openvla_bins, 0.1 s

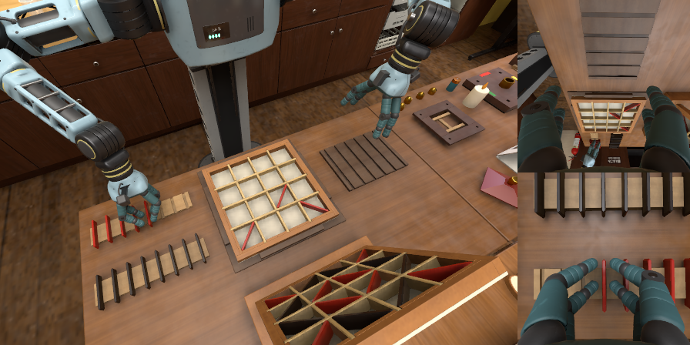R -294 112 641, 18 81 57, -91 35 -22, 15, tips 19 -16 131, 19 16 131, -19 16 131, -19 -15 131. L 276 -147 636, -26 64 73, 42 75 -51, 112, tips 19 66 131, 19 -66 131, -19 -66 131, -19 66 131. Base. Camera 622, -1 -56 -83

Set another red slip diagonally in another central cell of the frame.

128 128 128 128 128 128 21 128 132 128 128 124 128 128 124 128 128 132 128 128 128 128 128 128 128 255 128 128 128 128 128 128 128 128 128 128 128 128 128 128 128
